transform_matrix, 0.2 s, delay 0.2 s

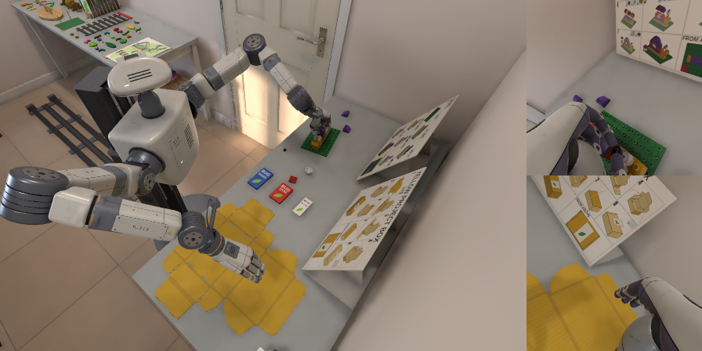R 463 -377 130, 0 0 -100, 100 0 0, 96, tips 15 -12 123, 21 106 124, 4 106 125, -13 107 122, -28 104 102. L 625 269 105, 8 -10 -99, -71 -71 1, 4, tips 18 -33 107, 19 -58 109, 7 -45 63, -10 -43 56, -22 -42 51. Base. Camera 614 -660 930, -16 61 -78, 97 24 -2
right matrix: -0.002 1.000 -0.001 0.463 1.000 0.002 0.002 -0.377 0.002 -0.001 -1.000 0.130; gripper: 0.096; thumb: 0.015 -0.012 0.123; index: 0.021 0.106 0.124; middle: 0.004 0.106 0.125; ring: -0.013 0.107 0.122; little: -0.028 0.104 0.102
left matrix: 0.704 -0.705 0.085 0.625 -0.698 -0.709 -0.104 0.269 0.133 0.014 -0.991 0.105; gripper: 0.004; thumb: 0.018 -0.033 0.107; index: 0.019 -0.058 0.109; middle: 0.007 -0.045 0.063; ring: -0.010 -0.043 0.056; little: -0.022 -0.042 0.051
base: 0.000 0.000 0.000

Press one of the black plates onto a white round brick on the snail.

right matrix: -0.001 1.000 -0.001 0.463 1.000 0.001 0.002 -0.377 0.002 -0.001 -1.000 0.130
left matrix: 0.700 -0.710 0.082 0.625 -0.702 -0.704 -0.106 0.268 0.133 0.017 -0.991 0.097; gripper: 0.000; thumb: 0.018 -0.037 0.104; index: 0.019 -0.053 0.105; ring: -0.010 -0.042 0.056; little: -0.021 -0.042 0.051
